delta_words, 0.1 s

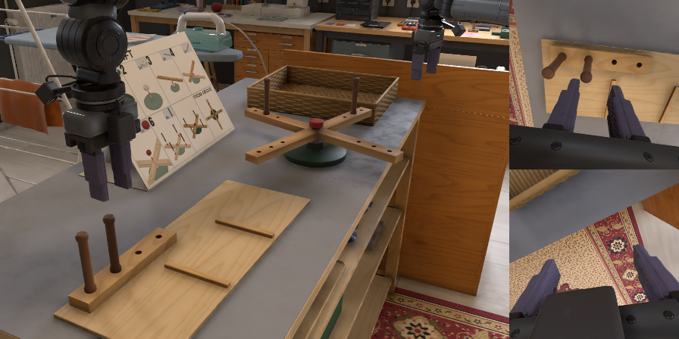R 492 358 1453, 0 100 0, 65 0 76, 94. L -209 333 665, 0 100 0, 52 0 85, 36. Base. Camera 503, 0 42 91, 100 0 0

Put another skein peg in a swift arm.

R right 0 L left 5 down 19 near 11 tipaway 0 B500500500
